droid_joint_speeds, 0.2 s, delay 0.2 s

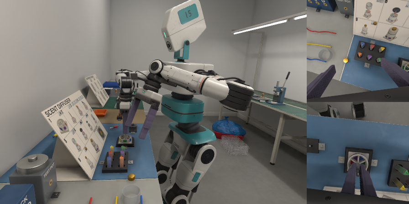R joints 85 3 -88 87 -95 91 -77, 414 58 71, 0 0 -100, 34 94 0, 11. L joints 85 68 -72 129 -103 93 65, 436 285 174, 37 4 -93, 11 -99 0, 128. Torso joints 349. Base. Camera 641 918 449, -39 -89 -24, -92 39 5

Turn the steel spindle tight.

[-0.04, -0.01, 0.05, -0.01, -0.05, 0.05, 2.07, 1.00, 0.00, 0.00, 0.00, 0.00, 0.00, 0.00, 0.00, 0.00, 0.000, 0.000, 0.000, 0.00]
